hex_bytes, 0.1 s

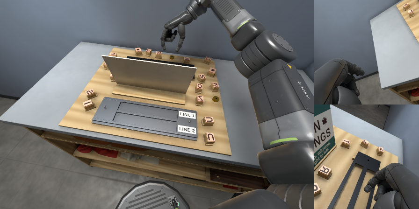R 73 290 535, -5 97 -24, -98 0 20, 25, tips 15 19 124, 15 74 125, 7 44 74, -10 40 66, -21 39 60. L -480 165 118, 0 100 0, 12 0 -99, 72, tips 15 12 123, 15 -106 124, 6 -43 75, -10 -40 67, -21 -39 60. Base. Head -17 45. Camera 1272, 3 79 61, 100 -4 0

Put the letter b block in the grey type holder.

72389F83B80667E7C6BE48008008008008008008008008008008008008008008007FE8057FF800800800413800800800800800800800800800800800800800800800800800800800800
